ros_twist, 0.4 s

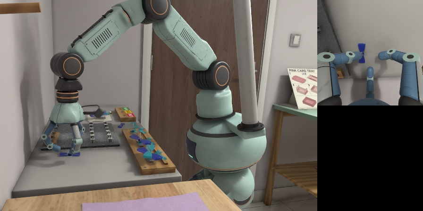R 482 266 25, 1 1 -100, 42 91 1, 42, tips 0 -29 134, 25 15 133, -25 15 134. Base. Camera 333 1022 314, -15 -97 -19, -99 14 4

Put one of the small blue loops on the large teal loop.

twist: {linear: {x: 0.000, y: -0.016, z: 0.007}, angular: {x: 0.00, y: 0.02, z: -1.53}}
gripper: {position: 0.034}
thumb: {thumb_x: 0.000, thumb_y: -0.010, thumb_z: 0.006}
index: {index_x: -0.006, index_y: -0.004, index_z: -0.004}
middle: {middle_x: 0.007, middle_y: -0.004, middle_z: -0.004}
cmd_vel: {linear: {x: 0.000, y: 0.000}, angular: {z: 0.000}}
